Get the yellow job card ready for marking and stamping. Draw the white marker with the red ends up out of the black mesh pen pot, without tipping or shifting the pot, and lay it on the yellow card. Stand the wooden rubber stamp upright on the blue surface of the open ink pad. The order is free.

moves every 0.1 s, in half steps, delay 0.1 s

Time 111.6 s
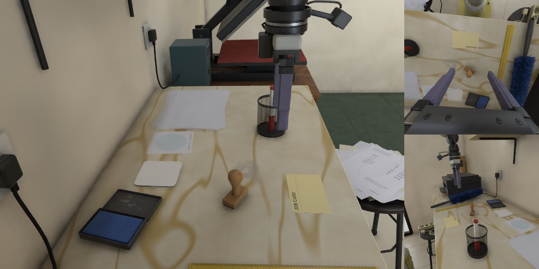C530 R530567379500600500489500401080e593468373

hold
R497502500499496502500
R496506502496492502500
R493512505493484502500
R488518505492476504500
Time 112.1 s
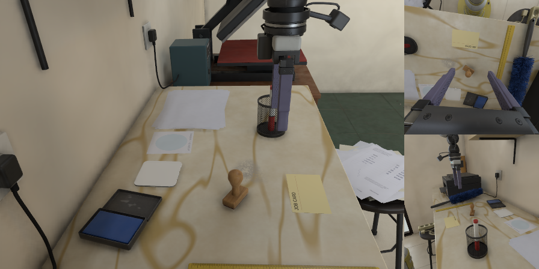C530 R529568380499600497496497400080e592469374

R485522506489472507500
R485524508488470508500
R485524508489468509500
R484524507489468509500
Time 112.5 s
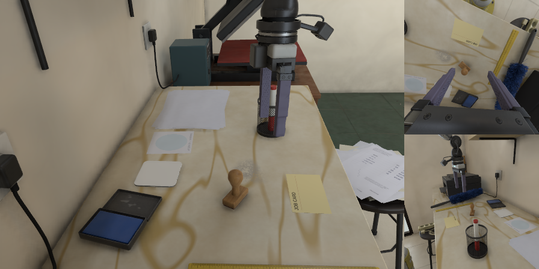C530 R526573381495599488519489402080e589471378

R485524506489468509500
R484522507491468511500
R484522507491468514500
R485524508491468514500
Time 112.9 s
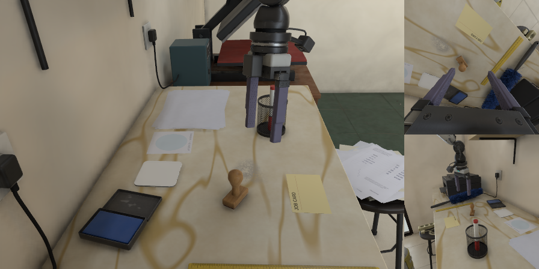C530 R522579383491597479543484411080e585475382

R485522508491468514500
R484522507491468514500
R485522506493468515500
R486522507493470515500
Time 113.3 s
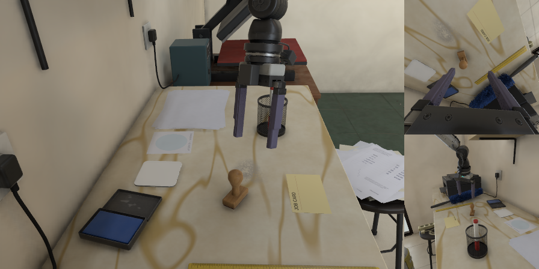C530 R519584384487594469565485426080e581479386

R485522508491470516500
R484522507493470518500
R485522506495470519500
R486520507495472519500
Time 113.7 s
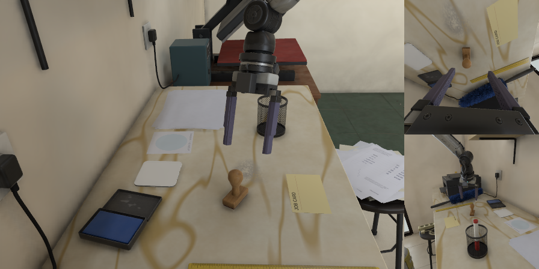C530 R515589386483591461582491444080e578485391

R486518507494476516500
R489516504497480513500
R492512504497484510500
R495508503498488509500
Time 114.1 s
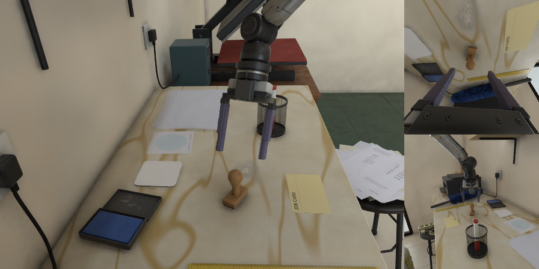C530 R513592387481587455591498458080e575489394

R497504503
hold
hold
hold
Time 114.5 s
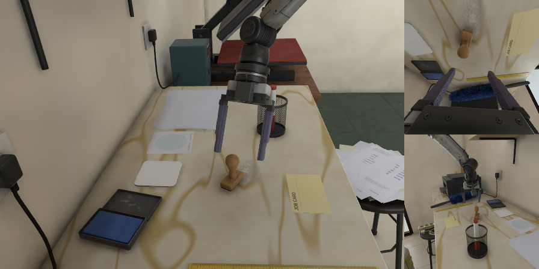C530 R512593387480587454592500460080e575490395

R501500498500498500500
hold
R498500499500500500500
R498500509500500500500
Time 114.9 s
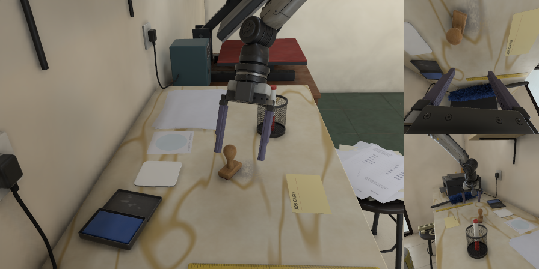C530 R512593387480587454592500461080e575490395

R498500521500496500500
R498500540500494500500
R495500559500492500500
R495500564500490500500
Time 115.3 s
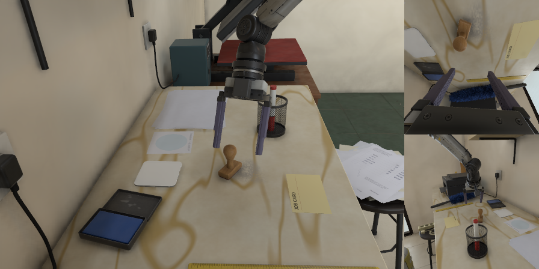C530 R512593396483587453594500465080e574493400

R497500560500490500500
R497498547500492500500
R497500531500494500500
R499500520
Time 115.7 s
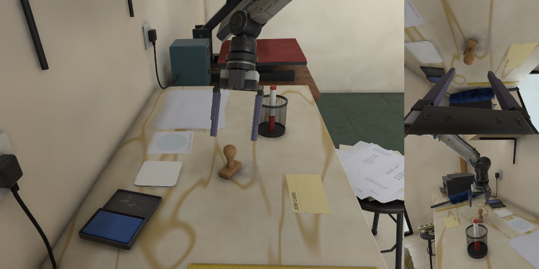C530 R511593406486586452596500471080e573498406

hold
R500500500
hold
hold
hold
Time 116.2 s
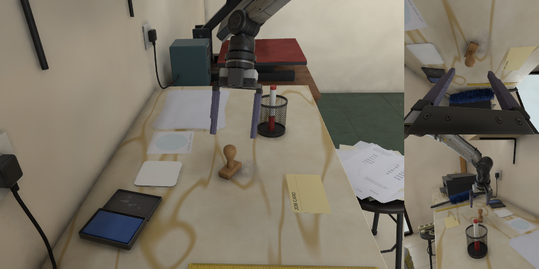C530 R511593407486587452596500471080e573498407

R498500499501506496500
R498500499503514490500
R500502497505520488500
R500502497506522487500
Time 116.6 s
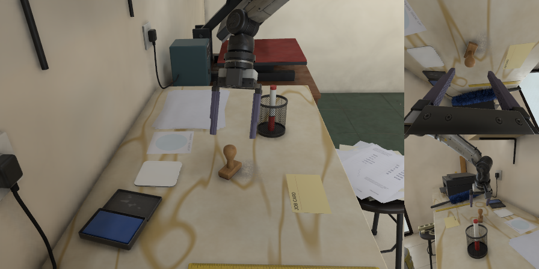C530 R511593407486588455593495462080e572497405

R500502500506526484500
R498500499507530482500
R500500497509532484500
R500500497509532484500
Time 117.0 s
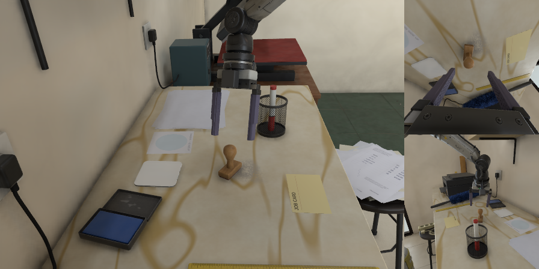C530 R511593406489592463581487443080e572495402

R498502499509532484500
R498502499507532485500
R500500497509532486500
R500500497509532486500
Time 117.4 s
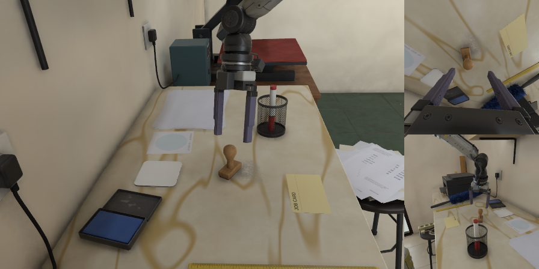C530 R510593406492595472562483424080e572493399

R500502497508534488500
R498502499509534489500
R497500497509534489500
R498500496509534489500
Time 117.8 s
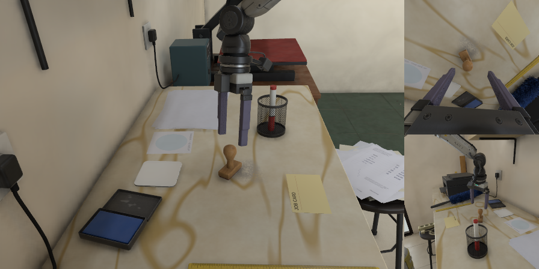C530 R510593405494598480538484409080e571492395

R500500497511534491500
R498500499512534492500
R498500499511534493500
R500500497511534493500
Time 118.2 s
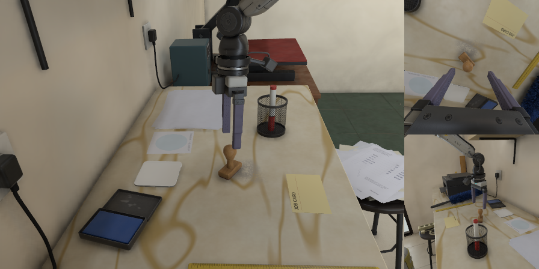C530 R510593405496599490512490401080e570491392

R500500497510536495500
R500500500510536495500
R500502497511534496500
R498502496511534496500
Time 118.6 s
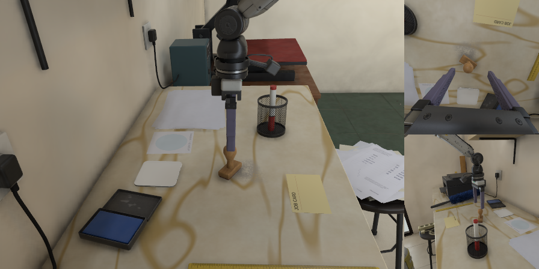C530 R510594404498600499485498401080e570491388

R498500499511536496500
R498498499511536499500
R500500497513534500500
R500500497513534500500
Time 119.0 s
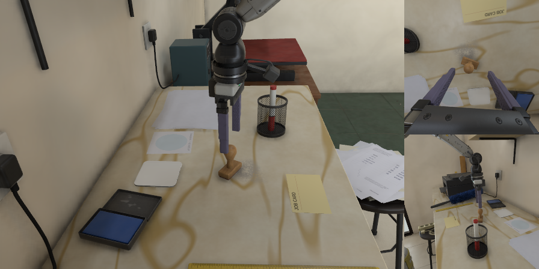C530 R510594404500600508459507409080e569491385

R498500499512536502500
R498500499512536502500
R500500497513534503500
R500500497512534505500
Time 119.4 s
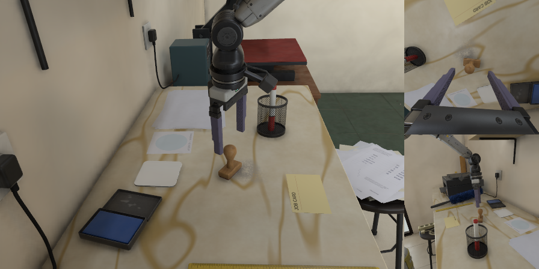C530 R509593403502598517436515424080e568491382

R498498499512534505500
R497498497513534506500
R500500497513534506500
R500500497512534508500
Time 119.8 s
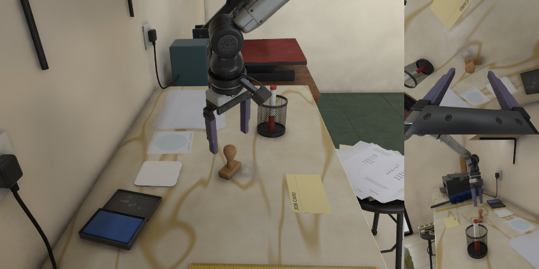C530 R509593403503596526418518445080e567492378

R498500499514534509500
R498498499514534509500
R500498497514532509500
R500500497514532509500
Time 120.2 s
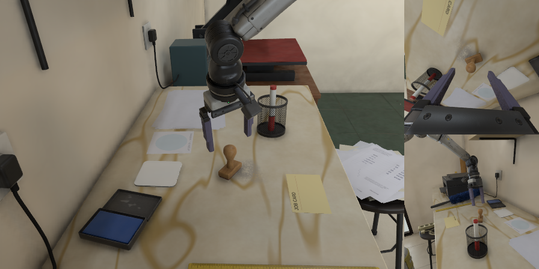C530 R509593403505594535406516470080e566493375

R500500497514532512500
R498500499512532513500
R498498499512530513500
R498498499514528512500
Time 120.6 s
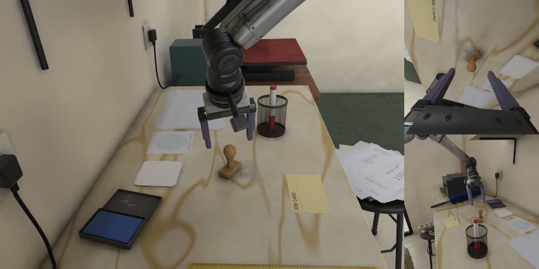C530 R509593402506590543401509495080e565495372

R497498497512524510500
R500500497508518509500
R501500498506514508500
R498500499506512505500
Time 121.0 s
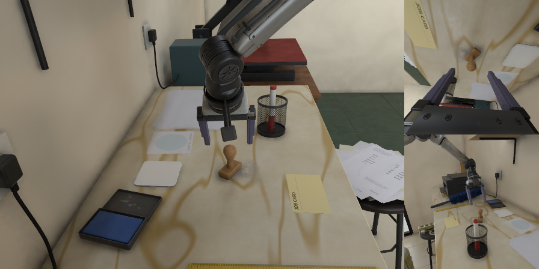C530 R509593402506587548401501511080e564496370

R498500499503506503500
hold
hold
hold
R502514510
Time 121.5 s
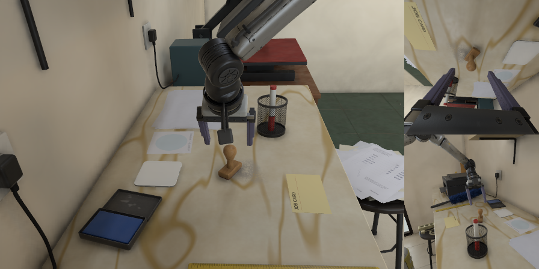C530 R508593401507587550401500513080e564497370

R503530518
R503542524
R504546527
R503538521
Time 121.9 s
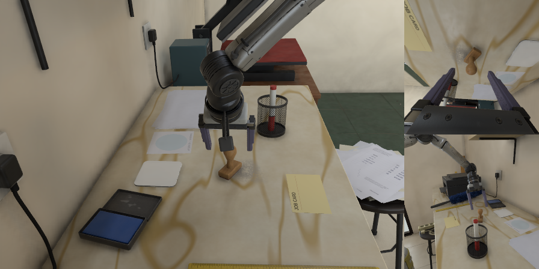C530 R509601407507587549401500513080e562501373

R502524513
R502512507
R500504503
hold
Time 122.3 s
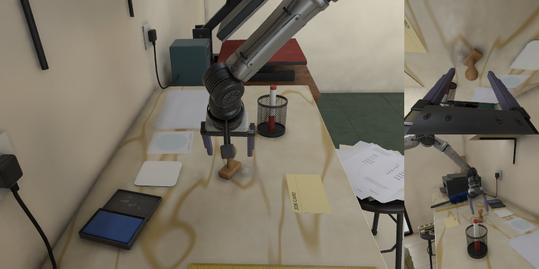C530 R509604408507587549401500513080e561503374

R500500500500502500460
R500500500500502500460
R500500500500500500460
R500500500500500500460
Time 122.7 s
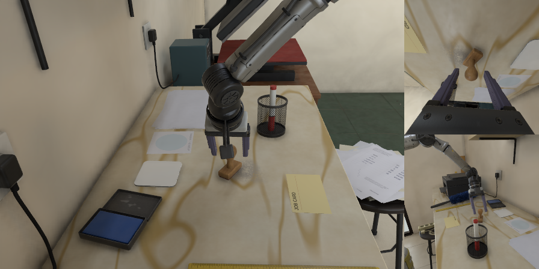C530 R509604408507587549401500514046e561503374

R500500500500500500460
R500500500500500500469
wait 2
R500482500
R497464497500496500500
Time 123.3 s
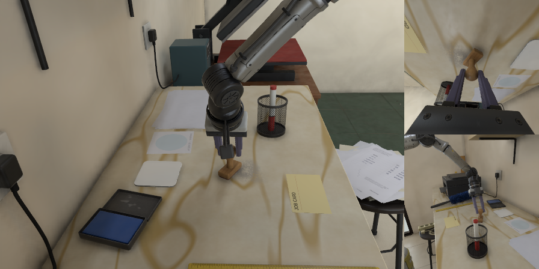C530 R510604408507587549401500514030e561502374

R482452487496486499500
R470452477494476498500
R461466472493470499500
R458484470491466498500
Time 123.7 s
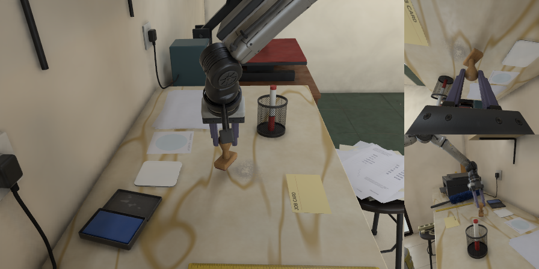C530 R505594405501588547400501501030e564497372

R455494470493466499500
R456500468493466499500
R456502468494464498500
R456502468496464499500
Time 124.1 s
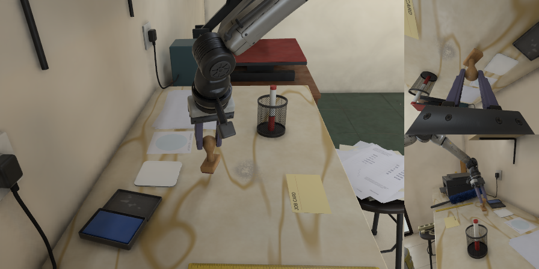C530 R495593398491591541403502474030e562498370

R456504468494464500500
R455502467494466500500
R456502468496466502500
R458504470497464503500
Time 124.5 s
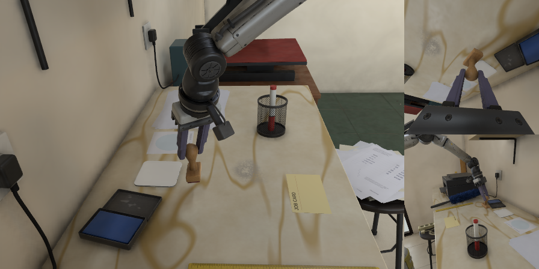C530 R485594391481592534414501449030e560500369

R458502470499464502500
R457502467499464502500
R457502467497464503500
R457502467499464502500
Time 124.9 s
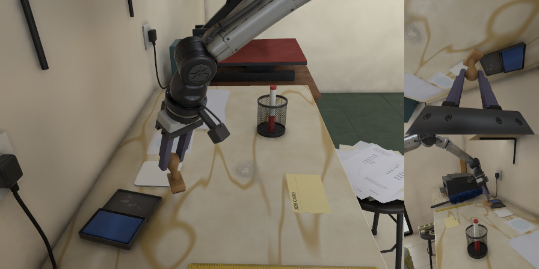C530 R476594383471592526431499427030e558503368

R456500468500464503500
R459502468500464506500
R456502468500466506500
R456502468502466504500
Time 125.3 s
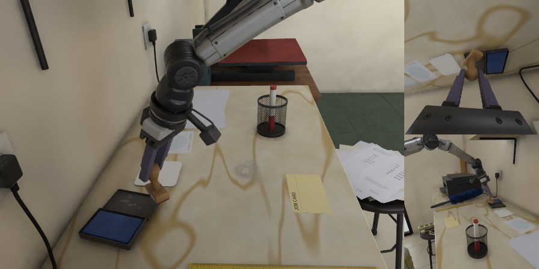C530 R466595376463591516454497411030e555508367

R459502468503464505500
R459500468502464507500
R459502468502466507500
R461502469504468508500
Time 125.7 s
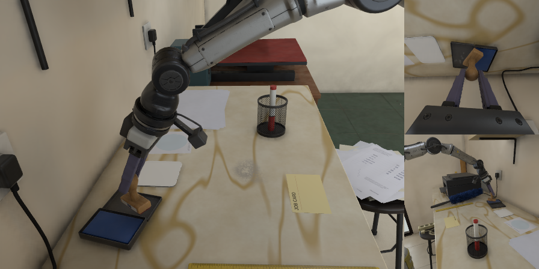C530 R457595369456589507479497402030e552514366

R467502474504472508500
R473500480503476505500
R480500486502484504500
R488500490500490503500
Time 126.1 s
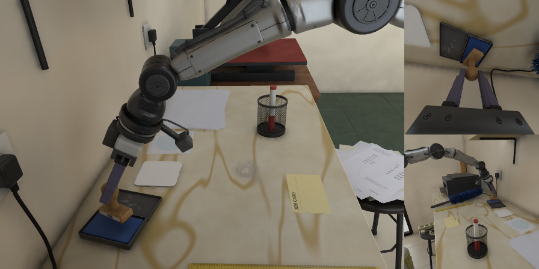C530 R450596363451587500500500400030e550520366

R492498494500494503500
hold
hold
hold
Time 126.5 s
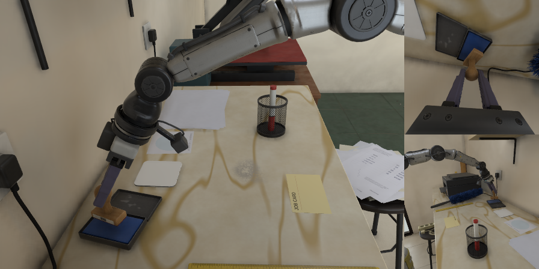C530 R448595362450586498503500400030e550520366

R502514501
R502526501
R500528503
R499520502
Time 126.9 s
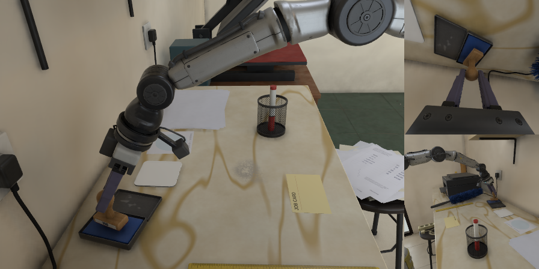C530 R448600363450586498503500400030e549522366

R500512500
hold
hold
hold
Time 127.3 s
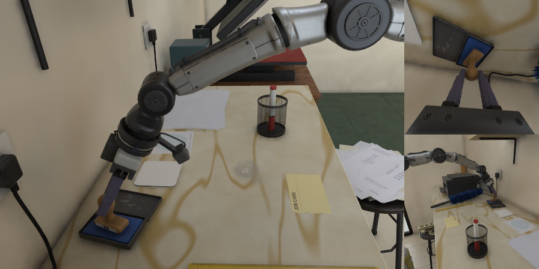C530 R448601363449586498503500400030e549523366

R500502500501500498520
hold
hold
R500500500
R503498500500500500530
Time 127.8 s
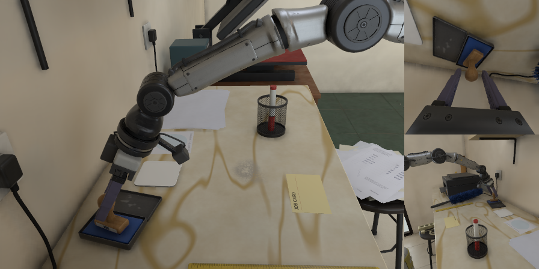C530 R448601363450587499503500400050e549524366

R507484501
R514466502
R529448506499500502500
R547438513499502504500
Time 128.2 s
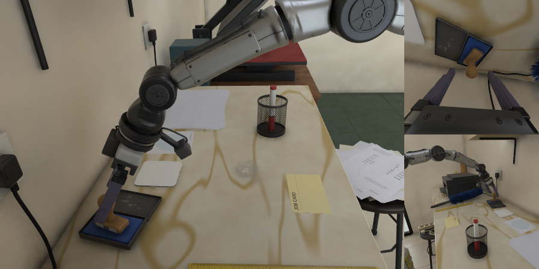C530 R451596363450587499503500400080e552515366

R562450529501506508500
R576472546500508513500
R583488554500508516500
R582492558501510517500
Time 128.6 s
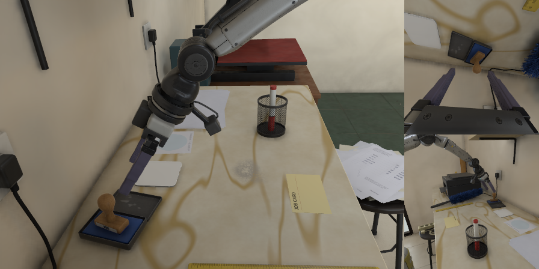C530 R466587371442582501499500400080e565495370

R580496560501512517500e549446523
R579496561501512517500
R579496561501512517500
R578496566503514518500
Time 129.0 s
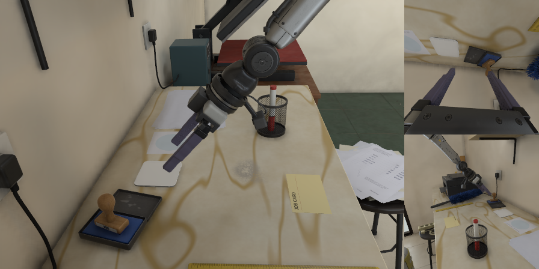C530 R484586384432573507490500401080e576485376

R577496567503516518500
R578494569503516518500
R577494570504516519500
R574494570506518518500
